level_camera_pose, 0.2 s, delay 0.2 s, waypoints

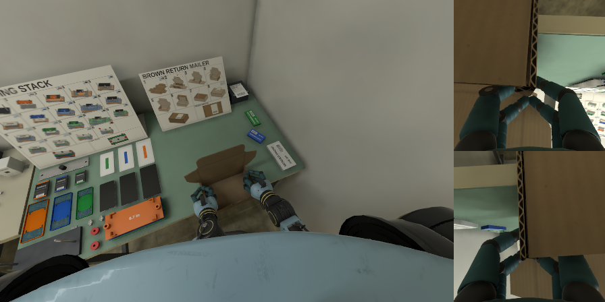R 99 662 271, -35 50 80, -93 -5 -37, 4, tips 19 -10 130, 19 10 130, -19 5 128, -19 -6 128. L -100 667 199, -25 61 75, -93 5 -36, 5, tips 18 10 131, 19 -11 130, -19 -6 129, -19 6 129. Base. Head -7 59. Camera 1578, 0 86 52, 100 0 0
R525666318465550580407495463004t500500500i500500500m500500500r500500500 L475667300475561575407505464005t500500500i500500500m500500500r500500500 B500500500 E500500

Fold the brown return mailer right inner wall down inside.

R524668318468565569407495463000t500515494i500480490m500484491r500515492 L475667300475562574407505464000t500492497i499509496m500509496r500492496 B499500500 E499498
